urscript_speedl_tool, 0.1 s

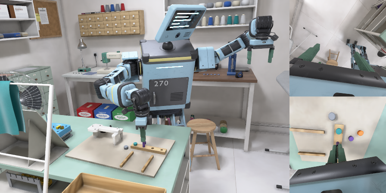R -34 513 933, 0 100 0, 10 0 100, 5. L 639 234 1254, 0 100 0, -100 0 -7, 110. Base. Camera 1460, -2 31 95, 100 5 0

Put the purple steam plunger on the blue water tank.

speedl(in_tool([0.010, 0.003, -0.120, 0.00, 0.00, 0.00]), a=5) # right
rq_move(255) # right
speedl(in_tool([0.000, 0.000, 0.000, 0.00, 0.00, 0.00]), a=5) # left
rq_move(0) # left
set_base([0.000, 0.000, 0.00])
